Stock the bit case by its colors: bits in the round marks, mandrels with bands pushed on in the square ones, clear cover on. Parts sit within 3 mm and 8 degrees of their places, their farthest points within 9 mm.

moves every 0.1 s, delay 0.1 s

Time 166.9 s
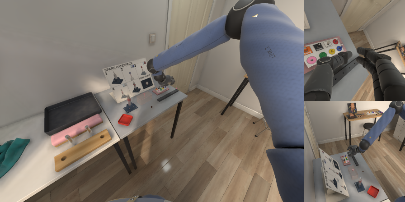C541 R547626453541564565584445501011t500483677i515516678m485516678e580504354

R542513503494493504500e560509487
R528519504496495503500e552529495
R514523504498497501500e539543502
R505521504e527544505
R500515503e515534505
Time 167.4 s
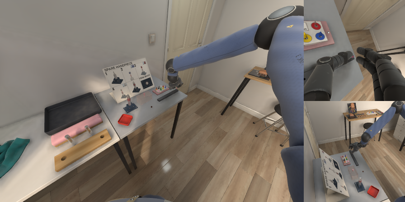C541 R562635455532570563585449513011t500483677i515516678m485516678e607511349

R499506501e507519503
hold
hold
hold
hold
hold
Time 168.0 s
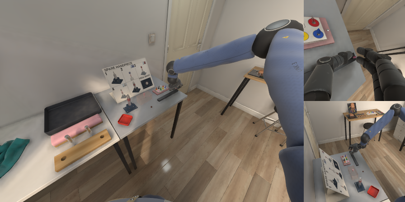C541 R563638456532570564585449513011t500483677i515516678m485516678e612519350

hold
Rt500503500i500498500m500498500
R500498499t500505500i500495500m500495500
Rt500505500
Rt500505500i500495500m500495500
Rt500505500i500495500m500495500
Rt500501500i500499500m500499500
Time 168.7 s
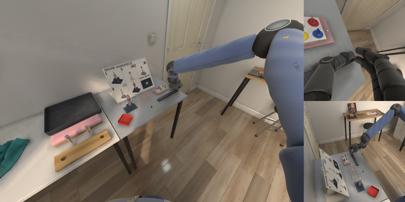C541 R563638456532570564585449513001t500488677i515511678m485512678e612519350

Rt500504498i500498499m500496498
R500497499t500508495i500495497m500493496
R499490499t500511495i500493497m500491496
R497481499
R488475497500499500500m500490496
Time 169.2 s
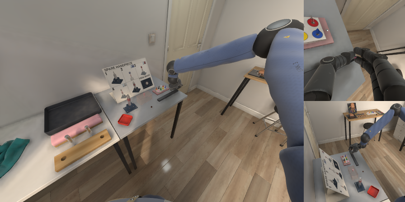C541 R563637456532570564585449513000t500491675i515506676m485510678e612518350

R478475496500498499500i500496498
R464481494500497498500
R453489492499496498500
R448494491499496497500
R447497491500496497500
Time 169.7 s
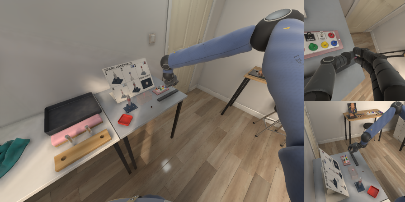C541 R549627454530570565584448517000t500492676i515505676m485510678e604513351

R449500491500496498500e461501511
R452502492500495498500
R460504493500496498500
R467507493500497499500
R478510495500498499500
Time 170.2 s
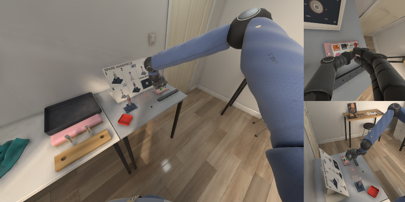C541 R524628450528569567580445524000t500492676i515505676m485510678e585512357

R487510497
R494506499500499500500
R497501499
hold
hold
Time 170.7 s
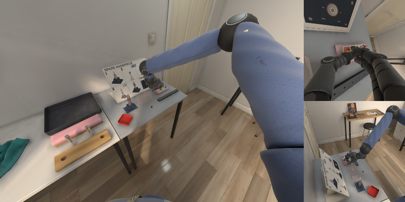C541 R518632449527569567579444526000t500492676i515505676m485510678e580515358

hold
hold
R500499499
hold
R500498499
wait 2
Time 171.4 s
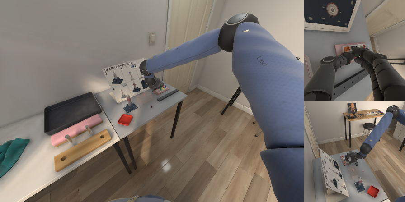C541 R518632449527569567579444526000t500492676i515505676m485510678e580515358

hold
R499500499
R499502499501500500500
R499503499502500501500m500489496
R499502499
R500501499
R499501499
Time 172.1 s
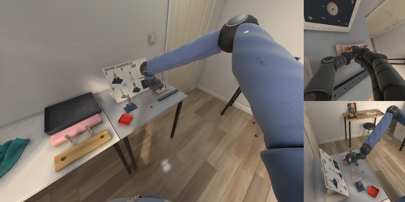C541 R518634449526568568579445525000t500492676i515505676m485510678e581516358

R499502499
R499502499
R499502499
R499503499
R499504499
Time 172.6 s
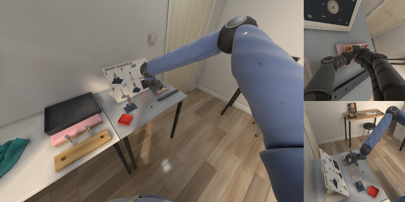C541 R518635449526568568579445525000t500492676i515505676m485510678e581517359

R499504500
R499503500
R499503499
R499503499
Rt500508497m500488495
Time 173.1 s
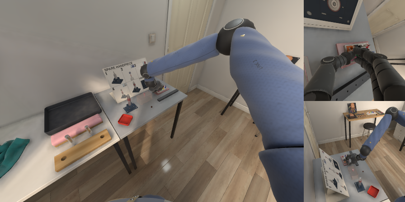C541 R518638450526568568579445525000t500492676i515505676m485510678e580519359

R499498499
hold
hold
hold
hold
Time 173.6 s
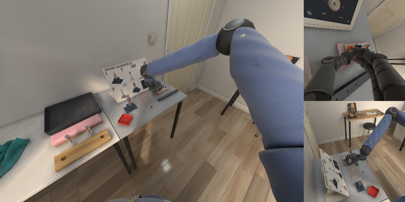C541 R518638449526568568579445525000t500492676i515505676m485510678e580519359

hold
Rt500504498i500498499m500494497
R499498499t500501500i500499500m500499500
Rt500498500i500502500m500501500
Rt500497500i500503500m500503500
R500497500t500496500i500504500m500504500
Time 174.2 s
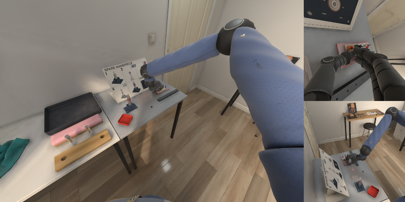C541 R518638449526568568579445525000t500490676i515506676m485512679e580519359

R499494499t500491500i500509501m500508500
R498486497t500482500i500518502m500515500
R498479495500499501500t500480500i500522501m500518499
R499478494500496506500i500517501m500513500
R499483495500493511500m500507500
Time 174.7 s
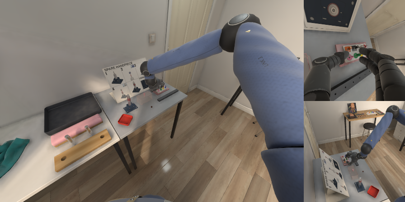C541 R518632448525569569580446526034t500471676i515526677m485528678e582515358

R498489497500490514500
R494494499500488516500i500502500
R489493500500488517500
R485488501501488517500
R481483500501488517500
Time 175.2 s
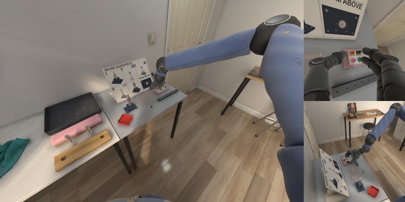C541 R514627448494571570586467540043t500466676i515532678m485532678e607516351

R479481499500488517500
R476480497500488517500
R474481492501488517500
R472487480501488516500e530522489
R471493467501490514500e526521490
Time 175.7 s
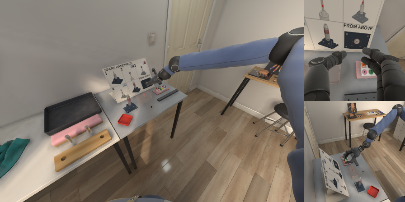C541 R502618446461564567582491556043t500466676i515532678m485532678e626524344

R473502457501493510500e517518494
R477511454e509516498
R482516459500498502500
R486518467
R491517479500499501500
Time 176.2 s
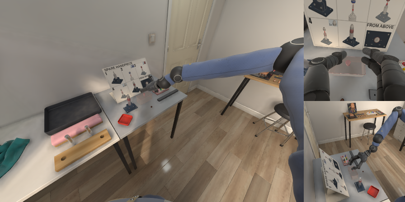C541 R490622426449558564578499563043t500466676i515532678m485532678e632530342

R495515488
R498509495
hold
hold
hold
Rt500497501i500503501m500503501
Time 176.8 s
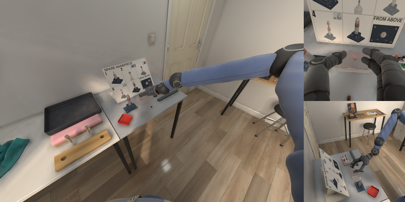C541 R488627422448557563577500563043t500466676i515532678m485532678e632535343

Rt500484505i500517504m500517504
Rt500462505i500532504m500537504
Rt500450500i500548500m500544500
Rt500460496i500543496m500541496
Rt500479495
Rt500489496
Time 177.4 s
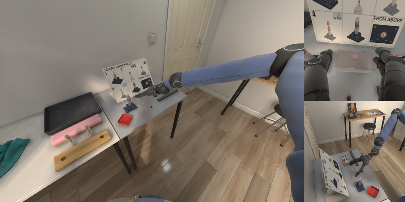C541 R488627422448558563577500563139t500417680i515579681m485578681e632535343

Rt500494498i500503499
Rt500496499
Rt500501500
R500503500t500506500i500495500m500496499
R501510501500501500500t500506500
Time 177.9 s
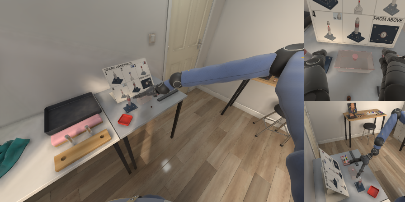C541 R488627422448558563577500563152t500407676i515590678m485590679e632535343

R502518502t500505500i500495500m500496500
R501522501t500505500i500496500m500495500
R500523499i500496500e500516502
R498520498i500500499m500499500
R498513499t500502501i500498500m500499500
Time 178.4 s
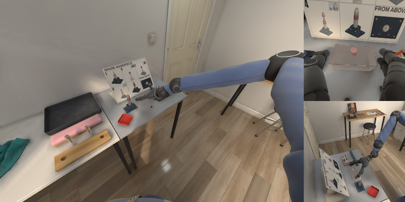C541 R489637422449558564578500563143t500416677i515582678m485582678e632542344

R499506499t500501500i500499500
Rt500503501i500496501m500497501
Rt500500499i500499500m500499500
R499499499t500503501i500497501m500498501
Rt500503499i500496499m500497499
hold
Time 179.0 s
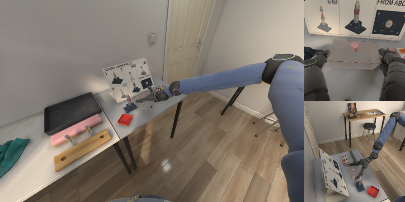C541 R489641422449558564578500563137t500420677i515579679m485579679e631544345

Rt500503499i500497499m500497499
Rt500503500i500495500m500496500
Rt500503500i500494500m500495500
Rt500503500i500494500m500495500
Rt500499500i500499500m500495500
Rt500498500m500495500
Rt500501501i500497501m500499501
Rt500506501i500494501m500498501
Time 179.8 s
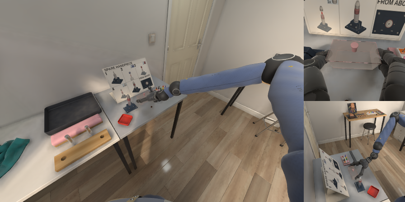C541 R489641422449558564578500563126t500423676i515571678m485571678e631544345

Rt500510502i500493501m500496501
Rt500510502i500492501m500494501
Rt500509501m500493500
Ri500491501
hold
Rm500493501
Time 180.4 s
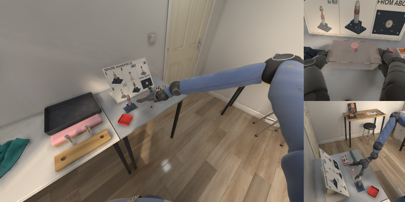C541 R489641422449558564578500563122t500426677i515571678m485571678e631544345

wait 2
R500494500
R502485502
R509477509
R520475519
R529476528
